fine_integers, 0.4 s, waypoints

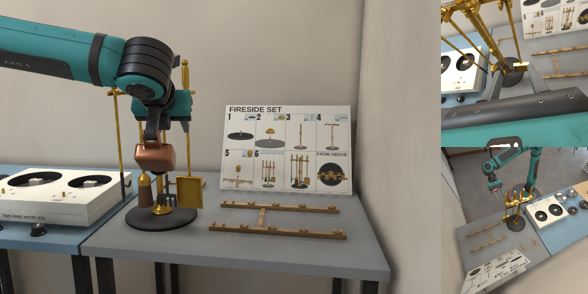R 451 -539 283, 80 17 -58, 21 -98 -1, 50. Base. Camera -295 -881 425, 93 29 -23, 29 -96 -2
45088,-53947,28317,-26871,-2736,-13895,5027,0,0,0

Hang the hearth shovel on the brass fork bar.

42258,-54247,29465,-26872,-2752,-13865,5027,0,3,2
